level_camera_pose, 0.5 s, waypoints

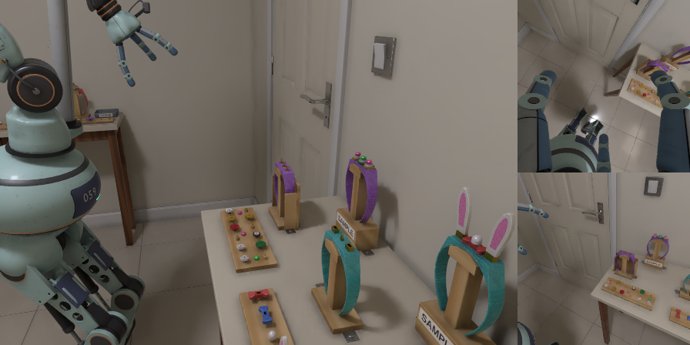R -299 123 1089, 51 83 22, 23 11 -97, 142, tips 0 -82 147, 71 41 147, -71 41 147. Base. Camera 526, 0 39 92, 100 1 0
R425531522551583522523511403142t500500500i500500500m500500500 B500500500

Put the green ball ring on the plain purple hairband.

R425531522552583522523511403142 B537496500
